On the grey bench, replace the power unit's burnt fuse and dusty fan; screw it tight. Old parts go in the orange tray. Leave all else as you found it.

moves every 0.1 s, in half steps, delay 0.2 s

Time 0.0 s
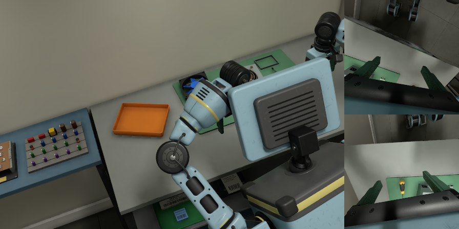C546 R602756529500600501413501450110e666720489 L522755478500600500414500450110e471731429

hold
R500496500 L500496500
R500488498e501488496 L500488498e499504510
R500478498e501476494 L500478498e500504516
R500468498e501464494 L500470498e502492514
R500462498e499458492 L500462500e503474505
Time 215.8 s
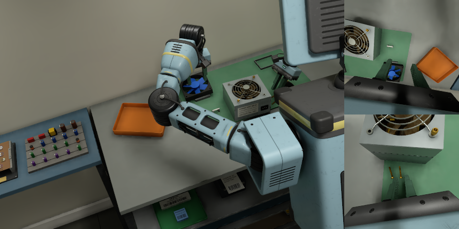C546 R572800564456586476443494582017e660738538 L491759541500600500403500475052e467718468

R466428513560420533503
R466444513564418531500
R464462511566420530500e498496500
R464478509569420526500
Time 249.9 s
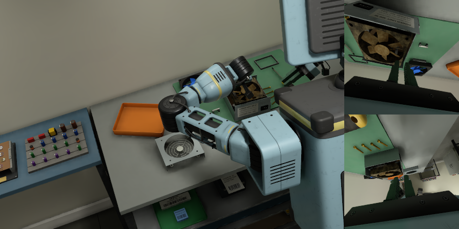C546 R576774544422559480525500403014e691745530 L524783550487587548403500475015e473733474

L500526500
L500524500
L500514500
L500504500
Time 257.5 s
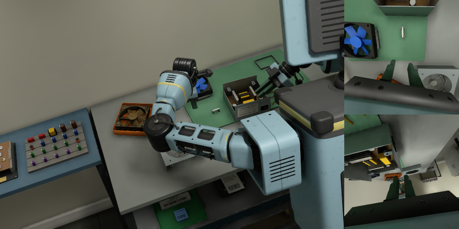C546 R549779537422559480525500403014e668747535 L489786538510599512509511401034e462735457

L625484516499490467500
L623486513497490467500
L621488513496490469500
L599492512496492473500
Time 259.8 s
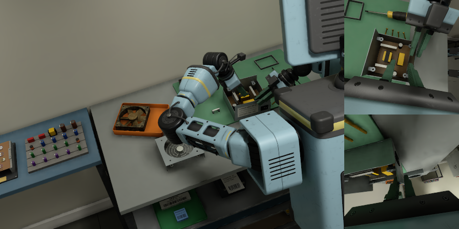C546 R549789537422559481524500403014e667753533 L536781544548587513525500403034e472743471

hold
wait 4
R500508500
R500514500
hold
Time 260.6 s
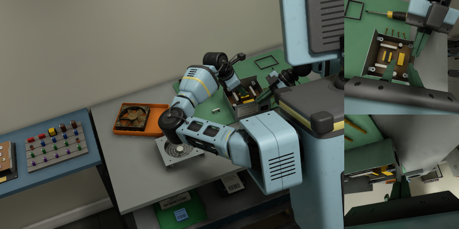C546 R549789537422559481524500403002e667753533 L536781544548587513525500403034e472743471

hold
R500516500
hold
hold
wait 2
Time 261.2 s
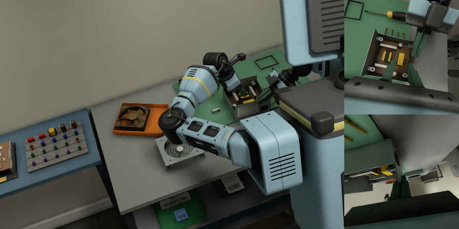C546 R549789537422559481524501403002e667753533 L536781544548587513525500403034e472743471

L497500504
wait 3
L509522505e504502503
L519542507
L523550507
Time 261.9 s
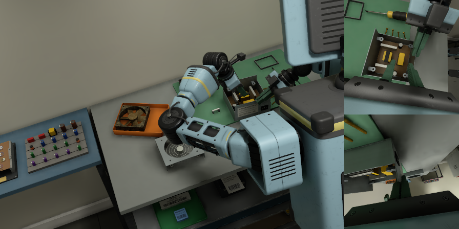C546 R549789537422559481524501403002e667753533 L536782544548587513525501403034e473743471

L521550507
L515546508
L511540506
L506534503
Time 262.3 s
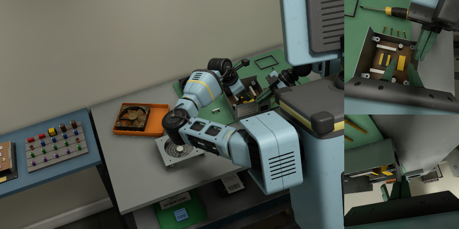C546 R549789537422559481524501403002e667753533 L541791545548587513525500403034e475747472

L502530500
L500518502
hold
hold
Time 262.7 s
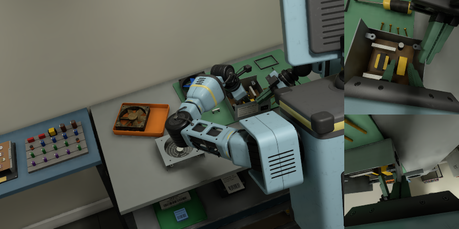C546 R549789537422559481524501403002e667753533 L542799546548587513525500403034e477751473

L498500502500500500481
hold
hold
hold
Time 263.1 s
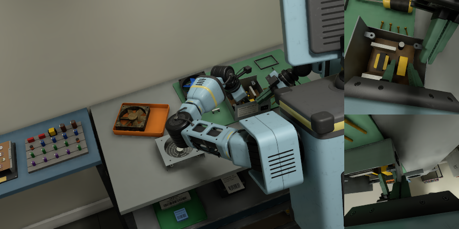C546 R549789537422559481524501403002e667753533 L542799545548587512524500403021e477751472

hold
L499500504
L499500504500498500490
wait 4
L499494504
L499488504
L499484504500500498500
L499478504
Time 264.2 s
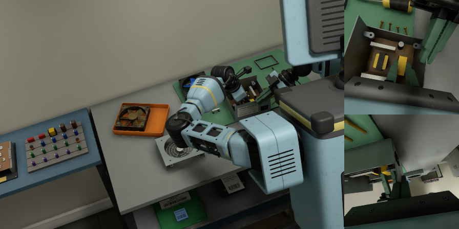C546 R549789537422559481524501403002e667753533 L542799545548587512525500403020e477751472

L499474504
L499474504
L497468504
L496482499
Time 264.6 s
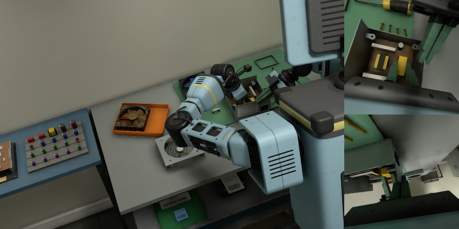C546 R549789537422559481524501403002e667753533 L542795546549586513525500403020e477749473

L498498500
L500508500
hold
hold
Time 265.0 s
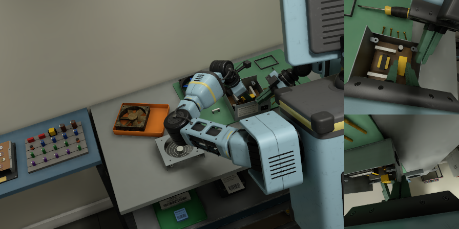C546 R549789537422559481524501403002e667753533 L542793546549586513525500403020e476748473

hold
hold
L498476502
L490450499
L467444489500498500500
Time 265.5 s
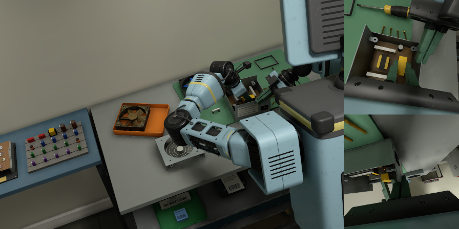C546 R549789537422559481524501403002e667753533 L542793546549587512525500403020e476749473

L442456480500496500500
L413476471500494500500
L396496465500492500500
L392522462500492500500
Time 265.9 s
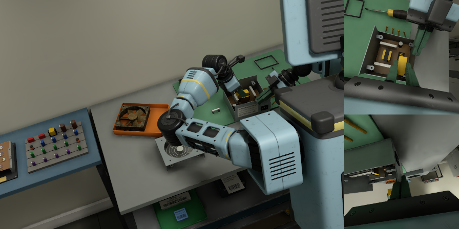C546 R549789537422559481524501403002e667753533 L530782542548587514528501404020e469743466

L400544468500494500500
L419568474500496500500e478508444
L440582481500496500500e489514462
L463570489
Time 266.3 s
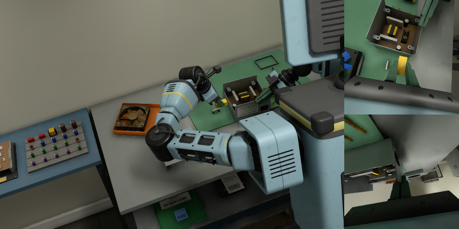C546 R549789537421559481524501403002e667753533 L509791534548586517532501405020e462744451

L480550495
L492536499
L496530501
L498528502
